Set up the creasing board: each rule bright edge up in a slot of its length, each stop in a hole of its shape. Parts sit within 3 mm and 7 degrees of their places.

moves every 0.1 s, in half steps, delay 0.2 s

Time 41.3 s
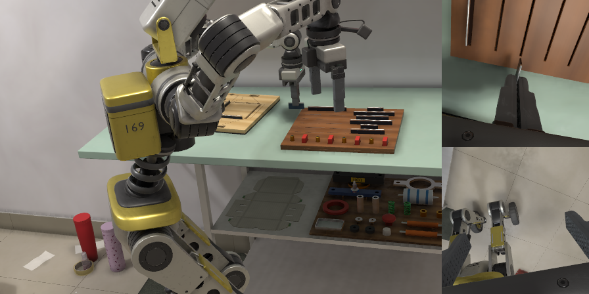C525 R539629569500600500526500403110e492578515 L528692735501600500464501407001e454629745

L381500546499504502500
L381500546
L383500547500502500500
L385500547500502500500
L383500547499502502500
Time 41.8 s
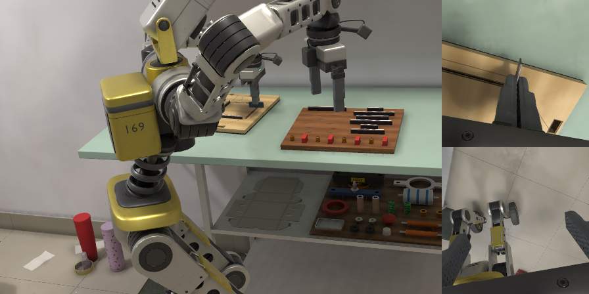C525 R539629569500600500526500403110e492577515 L496692747500600500462500407001e422627745

L383500547499504502500e402496460
L383500547e408500454
L383500547500502500500
L383500547500502500500
L383500547
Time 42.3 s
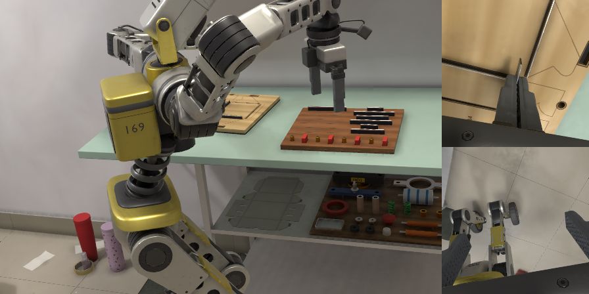C525 R539629569500600500526500403110e492577515 L465692760500600500460500409001e396626733

L383500547499502502500e446500452
L383502547499504502500
L385506546
L400508540502502501500
L420510532502502501500
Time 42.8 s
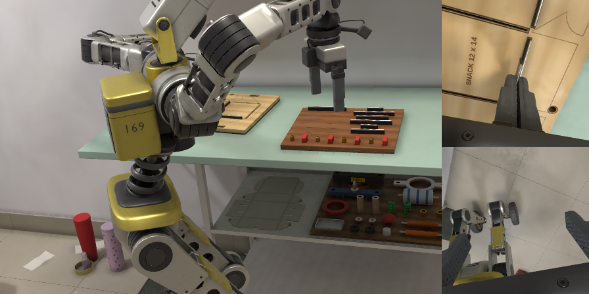C525 R539629569500600500526500403110e492577515 L433692772500600499458499409001e382625721

L444510521
L468510514500502500500
L485512508
L495514503
L500508500
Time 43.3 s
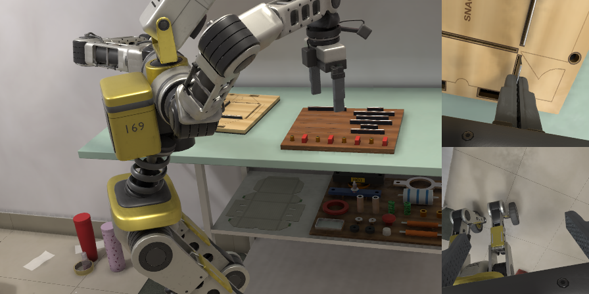C525 R539629569500600500526500403110e492577515 L416695779501600500456500410001e380625718

hold
hold
hold
L500508500
L501514498
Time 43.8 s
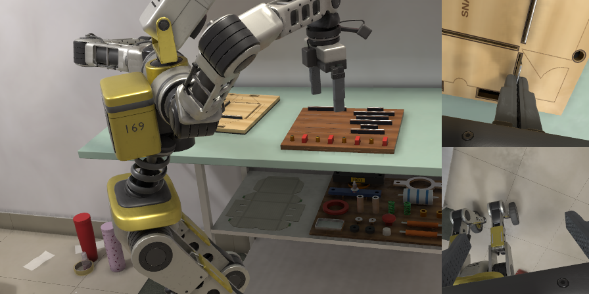C525 R539629569500600500526500403110e492577515 L416696779500600500456500410001e380625718

L501518498
L502518501e501510503
L500518500e501510504
L500516500e502510501
L500514500
